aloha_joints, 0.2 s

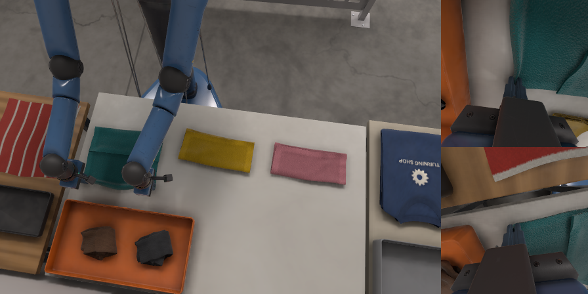R joints -5 32 54 0 -87 95, 608 -171 855, -2 0 -100, -100 0 2, 4. L joints -14 33 52 0 -87 -76, 598 83 855, -2 0 -100, -100 0 2, 4. Torso joints 762. Base. Camera 797 390 2039, -31 -6 -95, -14 99 -1
[-0.248, 0.572, 0.915, 0.005, -1.513, -1.322, 0.05, -0.082, 0.553, 0.948, 0.004, -1.525, 1.653, 0.04, 0.762, 0.000, 0.000, 0.000]

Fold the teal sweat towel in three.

[-0.249, 0.558, 0.955, 0.005, -1.538, -1.320, 0.02, -0.083, 0.536, 0.989, 0.004, -1.549, 1.654, 0.00, 0.762, 0.000, 0.000, 0.000]
